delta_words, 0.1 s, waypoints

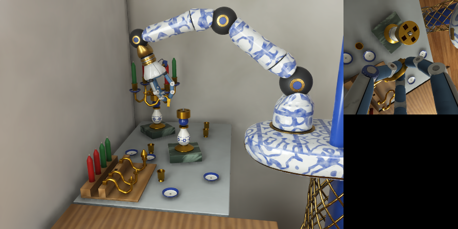R -35 321 1237, 38 93 -2, 44 -20 -88, 5, tips 0 -6 145, 16 8 147, -7 3 147. Base. Camera 1395, -1 30 95, 100 3 0

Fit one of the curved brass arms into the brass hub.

R right 16 down 7 away 17 ccw 5 close 5t500503498i491495495m509497495 B500500500
